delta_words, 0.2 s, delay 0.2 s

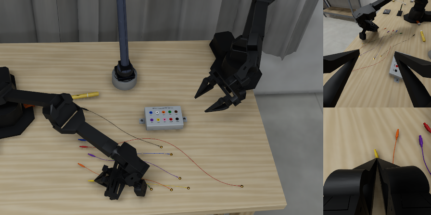R -85 1388 715, -69 71 15, 20 -2 98, 0. L 252 1184 917, -74 52 -42, -44 9 89, 66. Camera 1402, 8 80 60, 100 -9 0

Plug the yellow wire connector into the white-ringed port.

R right 0 tipaway 0 open 1 L tipaway 0
